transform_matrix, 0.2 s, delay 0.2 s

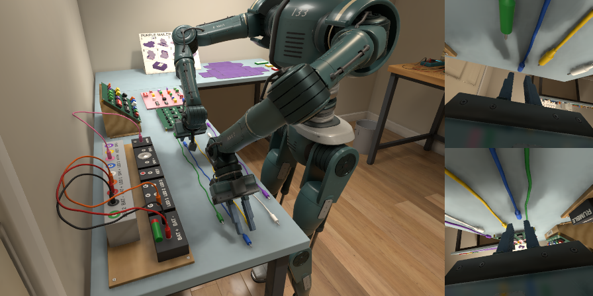R 387 -221 859, 2 -70 -71, 100 4 0, 22. L 374 307 859, -3 71 -70, -100 -3 1, 22. Base. Camera 609 776 1365, -31 -82 -48, -94 35 0
right matrix: -0.028 0.999 0.024 0.387 0.712 0.036 -0.701 -0.221 -0.702 -0.003 -0.712 0.859; gripper: 0.022
left matrix: 0.014 -0.999 -0.032 0.374 -0.701 -0.032 0.713 0.307 -0.713 0.013 -0.701 0.859; gripper: 0.022
base: 0.000 0.000 0.000

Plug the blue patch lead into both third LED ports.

right matrix: -0.029 0.999 0.025 0.386 0.713 0.038 -0.700 -0.221 -0.700 -0.002 -0.714 0.842
left matrix: 0.014 -0.999 -0.030 0.374 -0.703 -0.031 0.711 0.306 -0.711 0.011 -0.703 0.847
